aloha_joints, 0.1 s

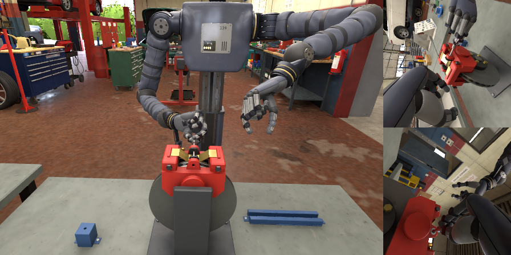R joints -6 18 -25 106 -43 11 -20, 524 -67 275, 100 3 0, -3 96 26, 0, tips 15 42 124, 23 50 126, 6 49 124, -10 40 64, -21 39 58. L joints 96 45 -112 106 73 -25 -28, 579 99 340, 57 2 -82, -3 100 0, 20, tips 15 -22 124, 15 -71 126, 6 -43 74, -10 -40 66, -21 -39 60. Torso joints 843. Base. Camera 1110 -53 568, -92 -4 -40, -5 100 2
[1.684, 0.790, -1.952, 1.857, 1.273, -0.429, -0.486, 0.21, 0.015, -0.022, 0.124, 0.015, -0.071, 0.126, 0.006, -0.043, 0.074, -0.010, -0.040, 0.066, -0.021, -0.039, 0.060, -0.096, 0.315, -0.436, 1.847, -0.747, 0.197, -0.350, 0.00, 0.015, 0.042, 0.124, 0.023, 0.050, 0.126, 0.006, 0.049, 0.124, -0.010, 0.040, 0.064, -0.021, 0.039, 0.058, 0.843, 0.000, 0.000, 0.000]

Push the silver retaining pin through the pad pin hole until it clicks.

[1.683, 0.783, -1.956, 1.841, 1.294, -0.423, -0.505, 0.21, 0.015, -0.022, 0.124, 0.015, -0.071, 0.126, 0.006, -0.044, 0.074, -0.010, -0.040, 0.065, -0.021, -0.039, 0.060, -0.040, 0.311, -0.444, 1.795, -0.740, 0.197, -0.336, 0.00, 0.016, 0.048, 0.122, 0.022, 0.045, 0.124, 0.006, 0.047, 0.124, -0.010, 0.040, 0.062, -0.020, 0.039, 0.056, 0.843, 0.000, 0.000, 0.000]
